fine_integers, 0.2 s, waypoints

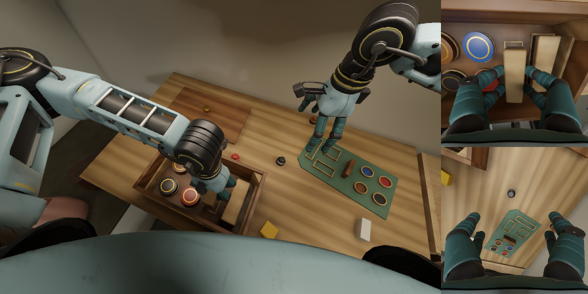R 403 -210 996, 0 0 -100, 100 0 0, 109, tips 18 -63 131, 19 63 131, -19 63 131, -19 -62 131. L 258 32 886, -2 -8 -100, -33 -94 8, 27, tips 19 22 130, 19 -22 131, -19 -22 130, -19 22 130. Base. Camera 120 4 1351, 50 4 -87, 8 -100 0
40322,-21001,99592,-22196,-22194,39,10907,1841,-6263,13083,1857,6264,13078,-1857,6256,13122,-1857,-6188,13118,25791,3169,88564,30122,-5182,-30,2719,1852,2174,13046,1857,-2164,13068,-1857,-2177,13047,-1857,2175,13044,0,0,0

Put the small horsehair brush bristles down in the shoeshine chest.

40312,-20995,99595,-22148,-22159,-121,10901,1841,-6283,13075,1857,6271,13070,-1857,6229,13133,-1857,-6224,13107,25803,3149,86358,30107,-5182,22,1245,1852,1507,12860,1857,-1126,12741,-1857,-1145,12729,-1857,1164,12725,-18,-16,-1
